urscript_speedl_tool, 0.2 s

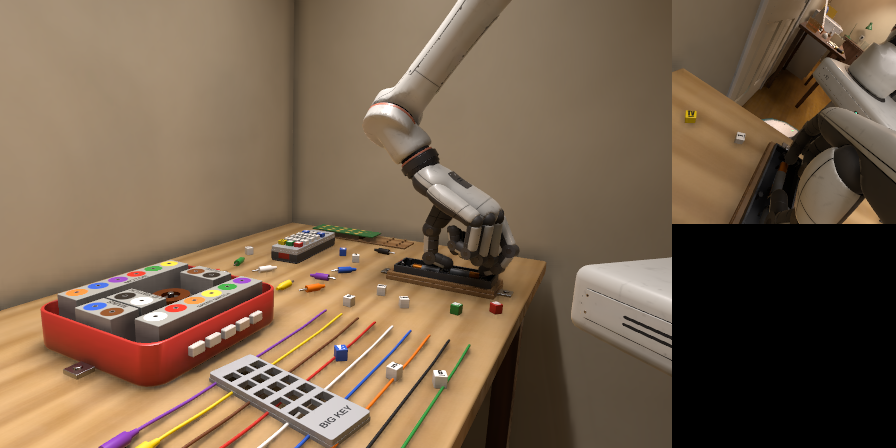R 229 259 812, 3 100 4, 87 0 -49, 25, tips 23 34 155, 24 98 156, 9 62 100, -14 58 89, -31 57 80. Base. Camera 281, 1 21 98, 100 -3 0

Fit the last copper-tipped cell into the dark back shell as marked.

speedl(in_tool([0.000, 0.002, -0.006, 0.00, 0.00, 0.00]), a=5)
rq_move(236)
set_thumb([0.001, 0.010, -0.003])
set_index([0.001, -0.007, -0.001])
set_middle([0.000, 0.000, -0.005])
set_ring([0.000, 0.005, -0.007])
set_little([0.004, 0.000, -0.008])
set_base([0.000, 0.000, 0.00])
